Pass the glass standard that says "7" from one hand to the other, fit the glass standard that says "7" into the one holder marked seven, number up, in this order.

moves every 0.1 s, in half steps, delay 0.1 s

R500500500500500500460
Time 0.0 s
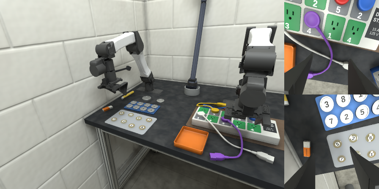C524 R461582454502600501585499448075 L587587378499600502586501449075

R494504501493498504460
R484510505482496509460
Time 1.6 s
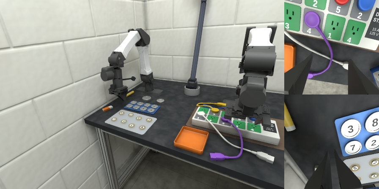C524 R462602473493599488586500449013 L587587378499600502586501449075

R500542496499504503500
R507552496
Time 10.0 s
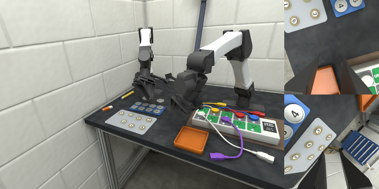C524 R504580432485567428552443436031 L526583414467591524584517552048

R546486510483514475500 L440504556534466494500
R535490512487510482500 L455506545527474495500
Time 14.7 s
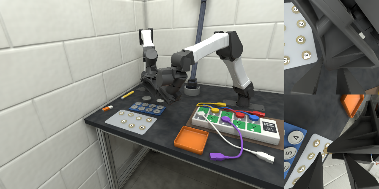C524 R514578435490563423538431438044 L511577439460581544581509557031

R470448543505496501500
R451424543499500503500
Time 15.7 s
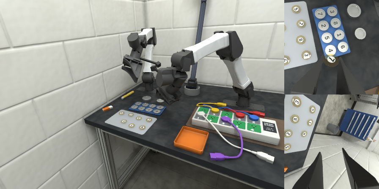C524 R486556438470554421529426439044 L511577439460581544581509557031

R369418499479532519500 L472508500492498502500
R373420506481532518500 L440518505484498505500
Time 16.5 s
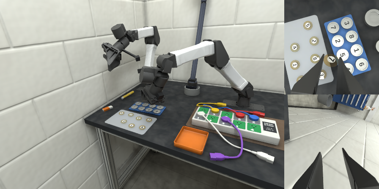C524 R452538442441538429520421442044 L489583447455583532582524551031

R466470506 L406562558484500512500
L428562552491502508500
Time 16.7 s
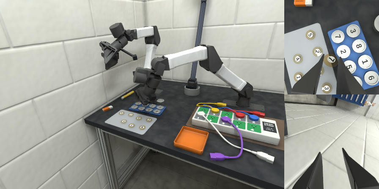C524 R450536443439537430519421442044 L483586451453583529582529549031

L449558540
R489482497496502505500 L468550528497500499500
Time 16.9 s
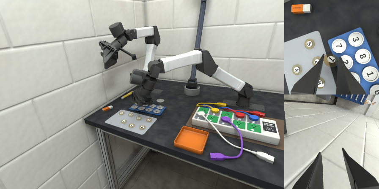C524 R449536444438536431519421441044 L477590457451583528582533547031

L481536516
L484522505498498501500
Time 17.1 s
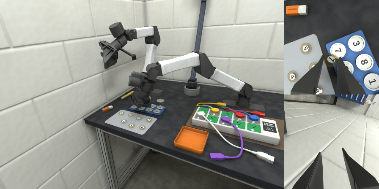C524 R448536444438536431519421441044 L476594459452583528583532546031

hold
hold
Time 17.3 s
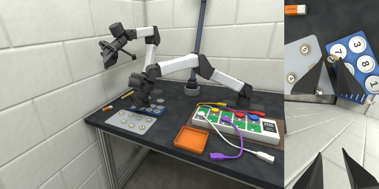C524 R448536444438536431519421442044 L475594460452583528583533546031

L489506516502502503500
L489502528506506506500
L489502539506508506500
L490502546509510507500
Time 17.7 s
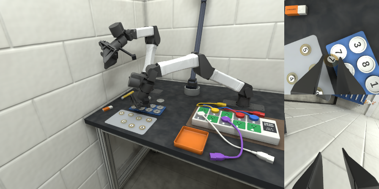C524 R448536444438536431519421442044 L475594460452583528583533546031

L493506546509510504500
L495512543508510502500
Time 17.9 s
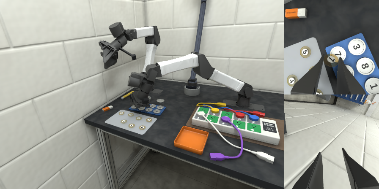C524 R448536444438536431519421442044 L474594462451582529583534545031

L498516532
L497518523
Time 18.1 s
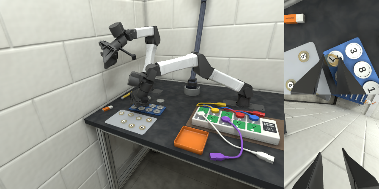C524 R448536444438536431519421442044 L474593464451581531583534544031

L497518518
L498520515504504500500
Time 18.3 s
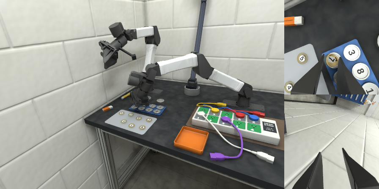C524 R448536444438536431519421442044 L474593466451581532584534543031

L499520514
hold
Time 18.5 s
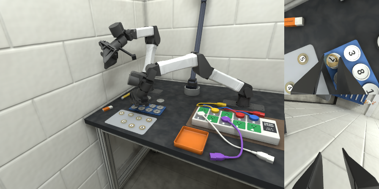C524 R448536444438536431519421442044 L474593466450581532583534543031

L501522513
L502526511504502495500
L501532509
L501534509
L501536509506502494500
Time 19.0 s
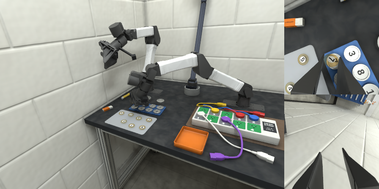C524 R448536444438536431519421442044 L474592466450580533583534543031

hold
hold
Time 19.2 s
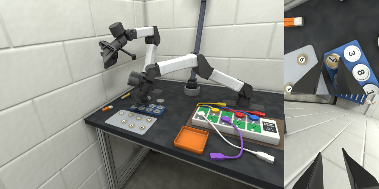C524 R448535444438536431519421442044 L474593466451581533584534543031

L501524509504502495500
hold
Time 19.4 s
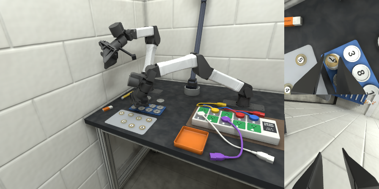C524 R448535444438536431519421442044 L474594466451581533584533543031

hold
L505538501501500490496
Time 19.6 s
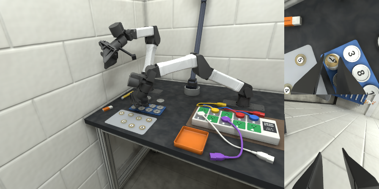C524 R448535444438536431519421442044 L474595466451581533584533543031

L514554496501500486509
L518564491500498481500
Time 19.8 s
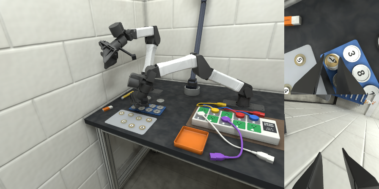C524 R448535444438536431519421442044 L474595466452581533584533543031

L523570488498498478500
L525574483496496477500
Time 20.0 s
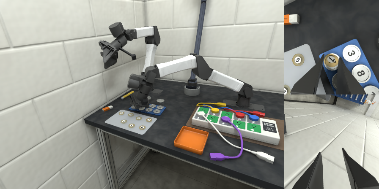C524 R448535444438536431519421442044 L475597466453582533585531543031

L527578479493496476509
L528584476490494476500
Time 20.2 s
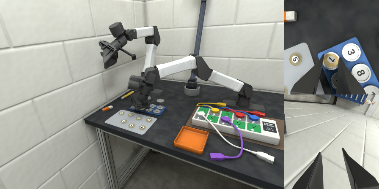C524 R448535444438536431519421442044 L475598465454582533585530544031

L531588477489494474500
L530584480
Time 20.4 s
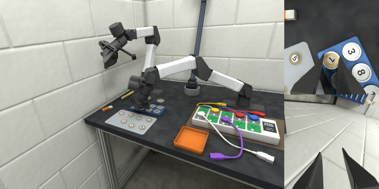C524 R448535444438536431519421442044 L475599465455583532585529544032

hold
hold
L518546491495498487490
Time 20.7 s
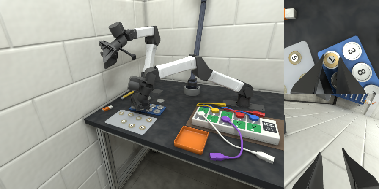C524 R448535444438536431519421442044 L475599464455583532585529544031

L508516498498500497510
L507508500499500498500
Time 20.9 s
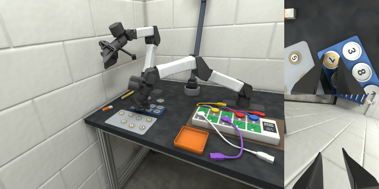C524 R448535444438536431519421442044 L475599464455583532585529544031

L513512502
hold
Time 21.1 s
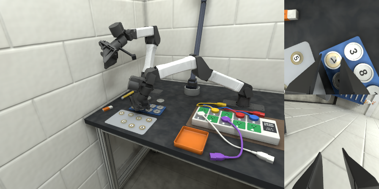C524 R448535444438536431519421442044 L474598464453582532584531544041

hold
L513516499499500494492
hold
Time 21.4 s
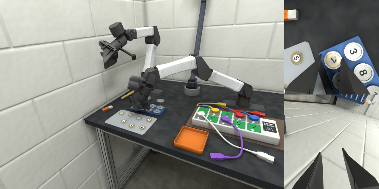C524 R448535444438536431519421442044 L474598465453582532584531544041

hold
hold
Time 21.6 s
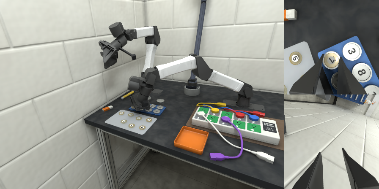C524 R448535444438536431519421442044 L475599465454582533585530544033

hold
L502470499498500504517
L496430498497500514500
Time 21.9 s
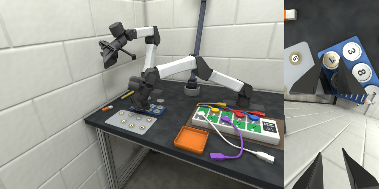C524 R448535444438536431519421442044 L475599465454582533585530544033

L502408480493498516500
L509388457488496519500
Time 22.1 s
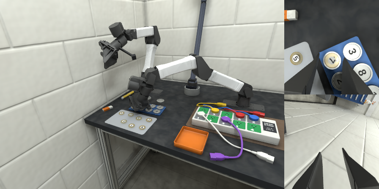C524 R448535444438536431519421442044 L475598465453582533584531544050

L518388436483492519500
L523404414481490516500
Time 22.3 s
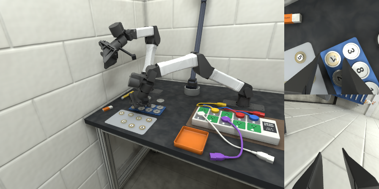C524 R448535444438536431519421442044 L475592463451581532583534544050

L525428409484488512500
L520454416486488508500
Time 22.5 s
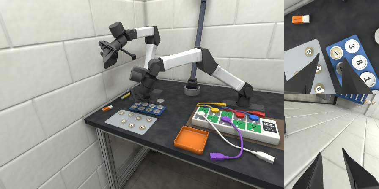C524 R448535444438536431519421442044 L477584458447580528581538544050

L516474441
L510480471
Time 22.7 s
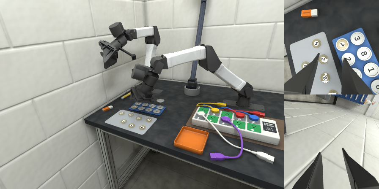C524 R448535444438536431519421442044 L479582452446580524579540546050

hold
hold
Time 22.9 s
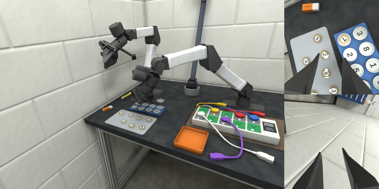C524 R448535444438536431519421442044 L479583450446581523579539547050

hold
hold
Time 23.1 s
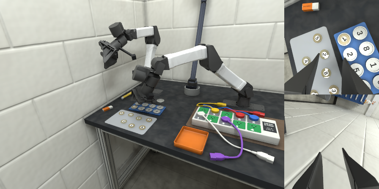C524 R448535444437536431519421442044 L479583450446581523579539547050

hold
hold
